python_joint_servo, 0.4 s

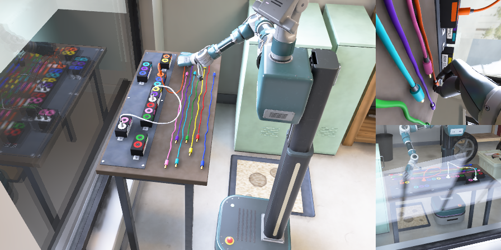R joints 31 81 -69 92 -6 -42 51, 485 -584 12, 12 -75 -65, 99 13 3, 2, tips 14 34 124, 15 59 126, 6 43 74, -10 41 66, -21 39 59. Torso joints 740. Base. Camera 197 1061 1120, 12 -72 -69, -99 -16 0
arm.servo_j([0.544, 1.406, -1.198, 1.604, -0.096, -0.736, 0.898])
arm.gripper.move(0.002)
arm.move_thumb(0.014, 0.034, 0.124)
arm.move_index(0.015, 0.059, 0.126)
arm.move_middle(0.006, 0.043, 0.074)
arm.move_ring(-0.010, 0.041, 0.066)
arm.move_little(-0.021, 0.039, 0.059)
torso.move(0.740)
base.move(0.000, 0.000, 0.000)

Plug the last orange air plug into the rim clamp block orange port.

arm.servo_j([0.542, 1.404, -1.200, 1.601, -0.092, -0.733, 0.897])
arm.gripper.move(0.000)
arm.move_thumb(0.018, 0.061, 0.113)
arm.move_index(0.022, 0.030, 0.112)
arm.move_middle(0.006, 0.044, 0.069)
arm.move_ring(-0.010, 0.041, 0.060)
arm.move_little(-0.020, 0.039, 0.056)
base.move(0.000, 0.000, -0.001)
